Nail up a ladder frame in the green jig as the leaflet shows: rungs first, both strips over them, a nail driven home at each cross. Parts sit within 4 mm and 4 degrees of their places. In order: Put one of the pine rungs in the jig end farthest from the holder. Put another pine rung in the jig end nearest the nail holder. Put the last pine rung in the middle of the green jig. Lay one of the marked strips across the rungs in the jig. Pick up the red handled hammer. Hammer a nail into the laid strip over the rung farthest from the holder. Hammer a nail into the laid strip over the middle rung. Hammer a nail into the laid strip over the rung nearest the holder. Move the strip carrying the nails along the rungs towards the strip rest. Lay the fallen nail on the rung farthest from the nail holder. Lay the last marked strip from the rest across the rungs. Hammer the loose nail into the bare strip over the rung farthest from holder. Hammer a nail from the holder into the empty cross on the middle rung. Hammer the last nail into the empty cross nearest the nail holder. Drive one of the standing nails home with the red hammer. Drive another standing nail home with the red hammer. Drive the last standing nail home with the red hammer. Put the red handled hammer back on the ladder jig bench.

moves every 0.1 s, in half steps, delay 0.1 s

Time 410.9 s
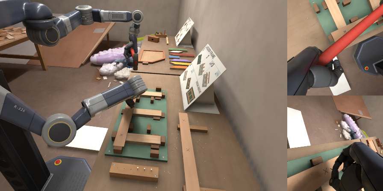C533 R486629422519596522447491584000t517540606i519551608m506545563r490543556l478542551e437596343 L471590491423561478437423507000t534435602i521458564m505460564r490463560l478466557e416537511

R487492490516508469500
R487492490513508469500 Li500500496
R487492490513508469500
R488492492516508469500 Lm501499498
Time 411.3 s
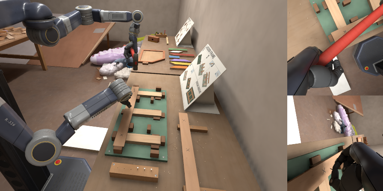C533 R484627421543585530451494587000t517540606i519551608m506545563r490543556l478542551e426607335 L471590491423561478437423507000t534435602i521458564m505460564r490463560l478466557e416537511

R488492492516508469500
R487492490513508469500
R487494490513508469500
R487494493515508470500
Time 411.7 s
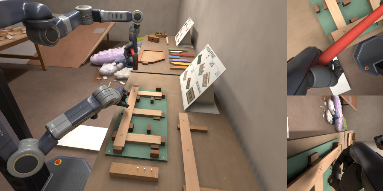C533 R483625419564568535455496589000t517540606i519551608m506545563r490543556l478542551e413615332 L471590491423561478437423507000t534435602i521458564m506460564r490463560l478466557e416537511

R487494493515506470500 L498498493497502497500m499498498r500493492
R488494492515508467500 L498506470496510496500
R490496493515508467500 L500516442491518495500i499499496
R496502496512506473500 L501524418489526495500e522520494
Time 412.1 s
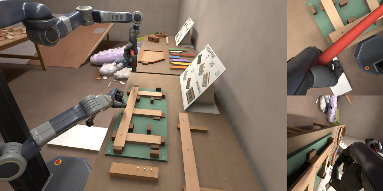C533 R481623418580546537460496591000t517540606i519551608m506545563r490543556l478542551e397621331 L471592487423561482437423511000t534435602i521458564m505460564r490463560l478466557e416538511

R501508501511506477500 L501528409490530493500
R503514506509506481500 L500522422491524495500
R504518507508504486500 L500514448493516496500r499493492
R506518508505502489500 L498504473493508496500
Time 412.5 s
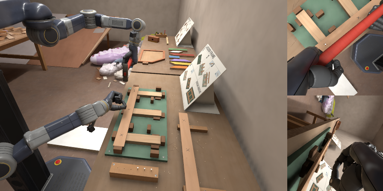C533 R482625419588530536463496593000t517540606i519551608m506545563r490543556l478542551e388622332 L471598470422562494439425526000t534435602i520458564m505460564r490463560l478466557e422542509

R506516508505502489500 Li500500496
R506514508505502489500
R504516507504502490500 L499498499
R506516506504502490500 Li500499496
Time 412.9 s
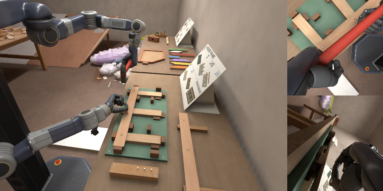C533 R485629421591521536464495593000t517540606i519551608m506545563r490543556l478542551e387623332 L471598469422563495439426528000t534435602i520458564m505460564r490463560l478466557e423543508

R506514506504502490500
R503508503503502494500
Li501499496
Lm501499498
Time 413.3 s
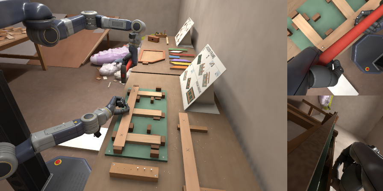C533 R486631422592516535466495594000t517540606i519551608m506545563r490543556l478542551e388622332 L471599469422563495439426528000t534435602i520458564m505460564r490463560l478466557e423543508

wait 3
R496498499 Li500499496
Lm499499499
Li499499496
hold
hold
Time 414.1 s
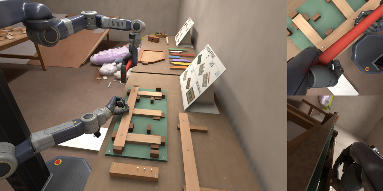C533 R486631422592516535466495594000t517540606i519551608m506545563r490543556l478542551e388622332 L471599469422563495439426528000t534435602i520458564m505460564r490463560l478466557e423543508

Ri501496497
Rt501505497i501496498 Lm500498498
hold
Ri500497498
hold
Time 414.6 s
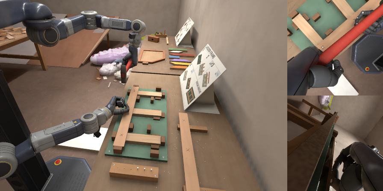C533 R486631422592516535466495594000t518540606i520551608m506545563r490543556l478542551e388622332 L471599469422563495439426528000t534435602i520458564m505460564r490463560l478466557e423543508

Rt501504497m500500501l501500501 Li500500496
R499496499
R499496499501500496500r500500501
R501498499503500494500m500500501
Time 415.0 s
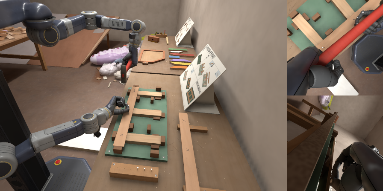C533 R486631422593515535466495594000t517540606i519551608m507545564r490543557l478542552e388622332 L471599469422563495439426528000t534435602i520458564m505460564r490463560l478466557e423543508

R501500499503500494500
hold
R499500499501500499500
R499502499
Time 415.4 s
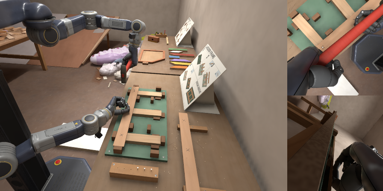C533 R486631422593512535465495594000t517540606i519551608m507545564r490543557l478542552e388622332 L471599469422563495439426528000t534435602i520458564m505460564r490463560l478466557e423543508

R497502500 Lm501499498
R497502500
R497504497 Li500499496
Lm500499498
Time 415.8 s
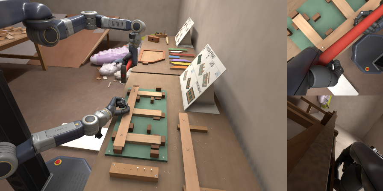C533 R486632422593511535465495594000t517540606i519551608m507545564r490543557l478542552e388622333 L471599469422563495439426528000t534435602i521458564m506460564r490463560l478466557e423543508

R499504499
R499504499
R497504497
R497506497
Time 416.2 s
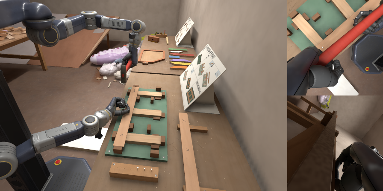C533 R486632422593511535465495594000t517540606i519551608m507545564r490543557l478542552e388622333 L471598469422563495438426528000t534435602i521458564m506460564r490463560l478466557e423543508

Lm499499498
R499504499 Li501499496
R499504499
hold
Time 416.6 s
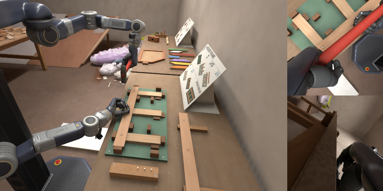C533 R486633422593511535465495594000t517540606i519551608m507545564r490543557l478542552e388622333 L471599469422563495439426528000t534435602i521458564m505460564r490463560l478466557e423544508

hold
Li500499496m500498498
hold
Li499499496
L500496494
L505500472497494503500
